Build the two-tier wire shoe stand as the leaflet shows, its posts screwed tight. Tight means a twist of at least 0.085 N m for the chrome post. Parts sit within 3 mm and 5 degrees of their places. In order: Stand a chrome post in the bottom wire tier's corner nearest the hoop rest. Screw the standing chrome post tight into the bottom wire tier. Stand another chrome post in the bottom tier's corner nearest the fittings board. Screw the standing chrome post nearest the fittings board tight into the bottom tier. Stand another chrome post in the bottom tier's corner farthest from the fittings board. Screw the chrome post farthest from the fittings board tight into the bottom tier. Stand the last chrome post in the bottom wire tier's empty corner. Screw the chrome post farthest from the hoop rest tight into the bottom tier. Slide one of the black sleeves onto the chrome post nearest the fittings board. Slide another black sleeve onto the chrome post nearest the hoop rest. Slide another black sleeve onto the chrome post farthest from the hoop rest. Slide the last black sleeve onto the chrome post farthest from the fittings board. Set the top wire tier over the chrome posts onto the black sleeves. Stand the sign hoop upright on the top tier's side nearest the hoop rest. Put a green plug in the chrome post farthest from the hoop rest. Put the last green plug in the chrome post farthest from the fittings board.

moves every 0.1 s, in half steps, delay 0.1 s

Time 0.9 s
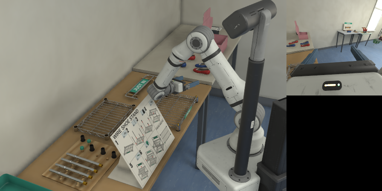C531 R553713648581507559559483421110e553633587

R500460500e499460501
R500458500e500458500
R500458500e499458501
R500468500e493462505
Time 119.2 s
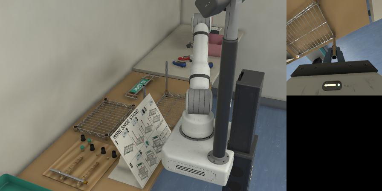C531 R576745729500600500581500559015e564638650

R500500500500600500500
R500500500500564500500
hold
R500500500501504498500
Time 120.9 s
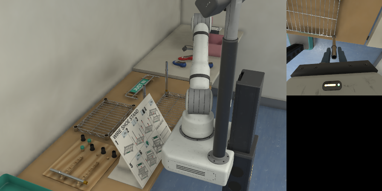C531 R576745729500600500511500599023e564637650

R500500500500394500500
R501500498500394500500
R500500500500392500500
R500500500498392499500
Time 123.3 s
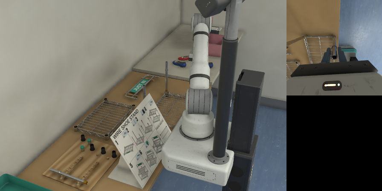C531 R576745729500600500594500466023e564638650

hold
R501500498500504500486
R501500498500512500500
R500500500500548500500
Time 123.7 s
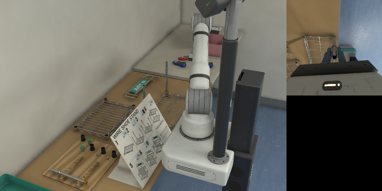C531 R576745729500600500593500464016e564638650

R500500500500584500500
R500500500500604500500
R500500500500606500493
R500500500500606500500
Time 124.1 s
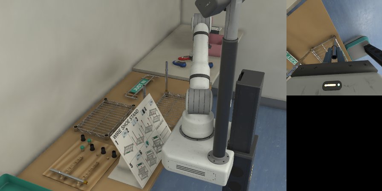C531 R576746729500600500556500417016e564638650

R500500500500606500500
R500500500500608500500
R500500500500608500500
R500500500500606500500
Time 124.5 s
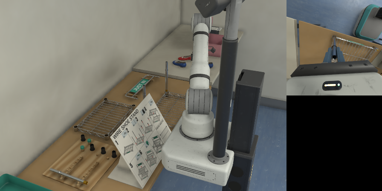C531 R576746729500600500482500402015e564638650

R500500500500606500500
R500500500500606500500
R500500500501606498500
R500500500501608498500
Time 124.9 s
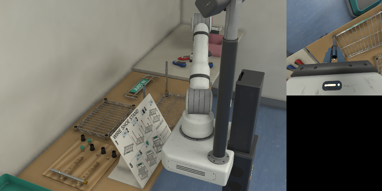C531 R576746728500600500418500443015e564638650

R502500501502608501500
R502500501502606501500
R500500500500606500500
R500500500500606500500
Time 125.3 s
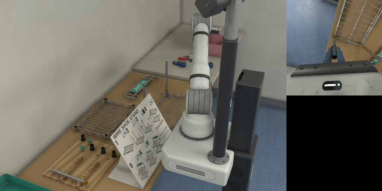C531 R576746729500600500401500517016e564638650

R500500500500606500500
R500500500500608500500
R500500500500608500500
R502500501500606500500
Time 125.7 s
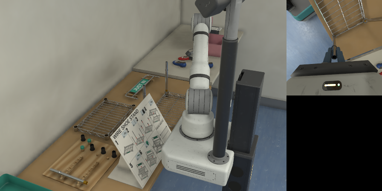C531 R576746729500600500442500582015e564638650

R502500501500606500500
R500500500501606498500
R500500500501608498500
R502500501502608501500
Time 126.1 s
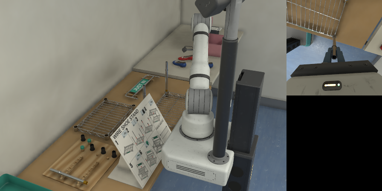C531 R576746729500600500516500599016e564638650

R502500501502606501500
R500500500500606500500
R500500500501606498500
R500500500501606498500
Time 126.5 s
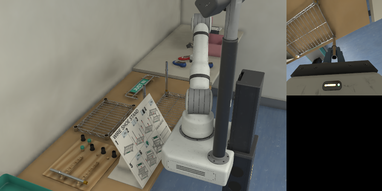C531 R576746729500600500581500559015e564638650

R502500501500600500500
R500500500500564500500
R500500500501524498500
hold
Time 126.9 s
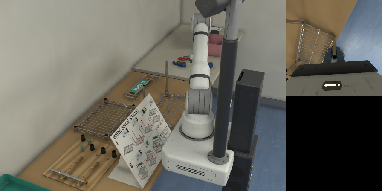C531 R576746729500600500600500506015e564638650

hold
R500500500500496500510
R500500500500486500508
R500500500500450500500
R500500500501414498500
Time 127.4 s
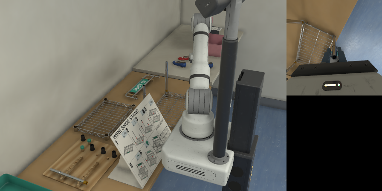C531 R576746729500600500600500509026e564638650

R500500500501396498500
R500500500500390500500
R500500500500390500500
R500500500500390500500
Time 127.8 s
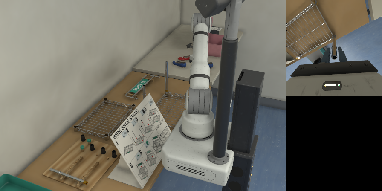C531 R576746729500600500570500571023e564638650

R500498500498390499500
R500498500498390499500
R500500500500390500500
R500500500500390500500
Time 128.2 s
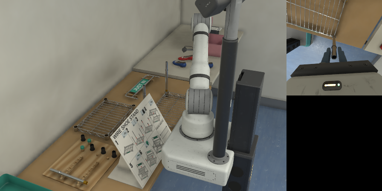C531 R576746729500600500497500600023e564638650

R501500498500392500500
R500500500498392499500
R500500500498390499500
R500500500500390500500
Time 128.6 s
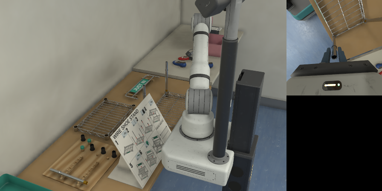C531 R576746729500600500426500568023e564638650

R500500500500390500500
R500500500500390500500
R500500500498390499500
R500500500498390499500
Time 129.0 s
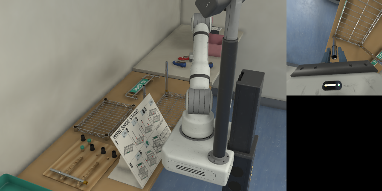C531 R576746729500600500400500494023e564638650

R500498500500390500500
R500500500500390500500
R500500500500390500500
R500500500500390500500
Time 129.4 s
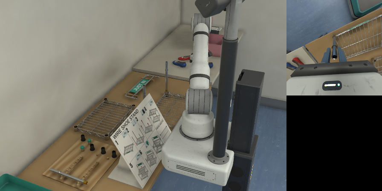C531 R576746729500600500435500424023e564638650

R500498500500392500500
R500498500500392500500
R500500500500390500500
R500500500500396500500
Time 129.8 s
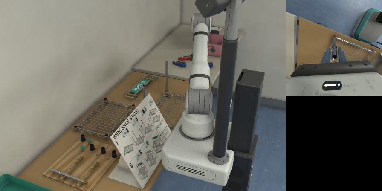C531 R576746729500600500509500400023e564638650

R500500500501434498500
hold
R500500500500496500500
hold
